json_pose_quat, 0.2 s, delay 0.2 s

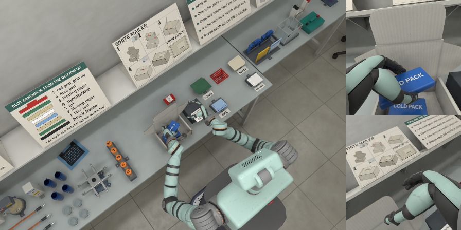R 532 -78 1102, 71 66 -24, 69 -72 8, 70, tips 12 -2 105, 18 80 105, 3 80 105. L 546 41 956, 28 -58 -76, -94 -34 -8, 51, tips 13 -11 104, 17 -76 107, 4 -74 106. Base. Camera 36 351 2524, 34 -22 -92, -61 -79 -4
{"right": {"position": [0.532, -0.078, 1.102], "rotation": [0.199, -0.721, -0.319, -0.582], "gripper": 0.070, "thumb": [0.012, -0.002, 0.105], "index": [0.018, 0.080, 0.105], "middle": [0.003, 0.080, 0.105]}, "left": {"position": [0.546, 0.041, 0.956], "rotation": [0.166, 0.763, -0.548, 0.301], "gripper": 0.051, "thumb": [0.013, -0.011, 0.104], "index": [0.017, -0.076, 0.107], "middle": [0.004, -0.074, 0.106]}, "base": [0.000, 0.000, 0.000]}

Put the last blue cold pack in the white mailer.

{"right": {"position": [0.532, -0.079, 1.102], "thumb": [0.012, -0.003, 0.104], "middle": [0.004, 0.080, 0.105]}, "left": {"position": [0.562, 0.037, 0.916], "rotation": [0.164, 0.760, -0.552, 0.301], "gripper": 0.036, "thumb": [0.014, -0.027, 0.102], "index": [0.017, -0.072, 0.108], "middle": [0.004, -0.062, 0.104]}}
